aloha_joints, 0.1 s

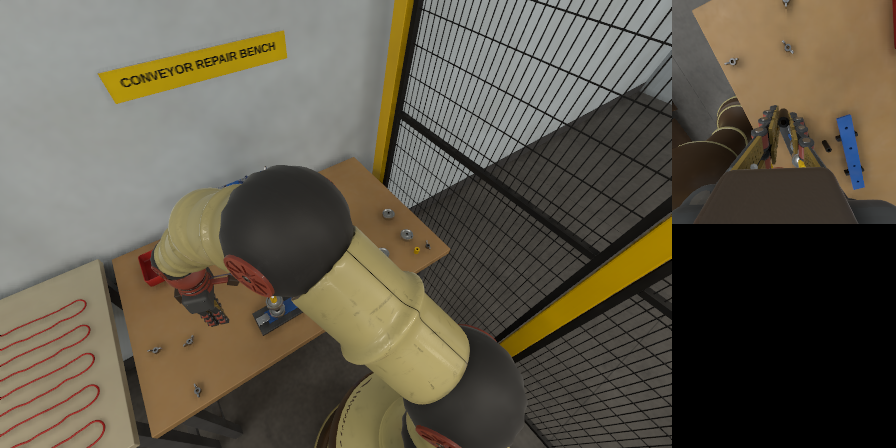R joints -42 12 33 94 1 40 -46, 433 367 165, 0 1 -100, 100 -5 0, 15. Torso joints 272. Base. Camera 49 174 937, 59 -19 -78, -30 -95 0
[-0.735, 0.217, 0.569, 1.640, 0.012, 0.706, -0.795, 0.12, 0.272, 0.000, 0.000, 0.000]

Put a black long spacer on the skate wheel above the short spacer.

[-0.656, 0.153, 0.565, 1.692, 0.005, 0.733, -0.947, 0.06, 0.272, 0.000, 0.000, 0.000]
